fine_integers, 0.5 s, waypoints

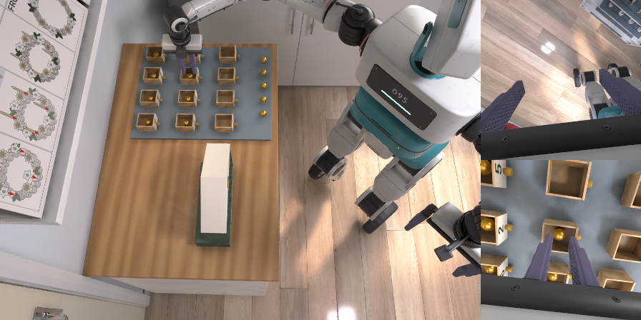R 414 -631 920, 0 0 -100, -74 68 0, 27. L 377 315 1184, 0 0 -100, 0 -100 0, 128. Base. Camera 801 175 2126, -23 -31 -92, -76 65 -3
41410,-63117,92019,-12658,28738,-32,2720,37669,31481,118352,-31415,-27,-6,12800,0,0,0

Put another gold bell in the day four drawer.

32950,-59059,93660,-12680,28744,-20,4020,37650,31475,118362,-31416,-26,-12,12800,-2,-2,0
